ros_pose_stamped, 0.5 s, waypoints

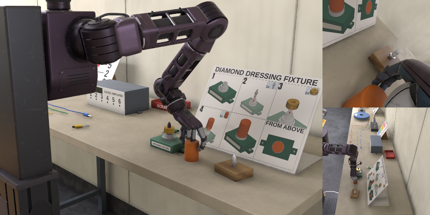R 385 -193 902, 0 0 -100, 8 -100 0, 55, tips 13 5 104, 20 73 105, 5 73 105, -8 34 55, -18 33 49. Base. Camera -509 -935 1322, 69 68 -25, 70 -71 0
pose: {position: {x: 0.3845, y: -0.1931, z: 0.9017}, orientation: {x: 0.999, y: 0.041, z: 0.000, w: 0.002}}
gripper: {position: 0.0553}
thumb: {thumb_x: 0.0125, thumb_y: 0.0053, thumb_z: 0.1044}
index: {index_x: 0.0201, index_y: 0.0731, index_z: 0.1054}
middle: {middle_x: 0.0054, middle_y: 0.0732, middle_z: 0.1054}
ring: {ring_x: -0.0084, ring_y: 0.0341, ring_z: 0.0547}
little: {little_x: -0.0179, little_y: 0.0330, little_z: 0.0487}
base: {forward: 0.0000, left: 0.0000, turn_left: 0.000}

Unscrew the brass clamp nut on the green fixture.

pose: {position: {x: 0.3942, y: -0.1509, z: 0.9662}, orientation: {x: 0.994, y: -0.112, z: 0.001, w: 0.000}}
gripper: {position: 0.0551}
thumb: {thumb_x: 0.0126, thumb_y: 0.0054, thumb_z: 0.1046}
index: {index_x: 0.0197, index_y: 0.0733, index_z: 0.1054}
middle: {middle_x: 0.0054, middle_y: 0.0731, middle_z: 0.1054}
ring: {ring_x: -0.0085, ring_y: 0.0343, ring_z: 0.0547}
little: {little_x: -0.0178, little_y: 0.0331, little_z: 0.0496}
base: {forward: 0.0002, left: -0.0001, turn_left: 0.000}
